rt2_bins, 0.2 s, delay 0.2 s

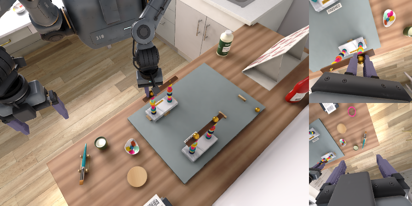R 530 -313 432, 0 0 -100, 0 -100 0, 94. L 422 29 205, -1 0 -100, -32 -95 0, 21. Base. Camera 892 -130 894, -51 18 -84, 42 91 -6

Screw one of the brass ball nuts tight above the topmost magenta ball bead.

0 128 128 128 128 128 128 0 128 128 128 128 128 42 255 128 128 128
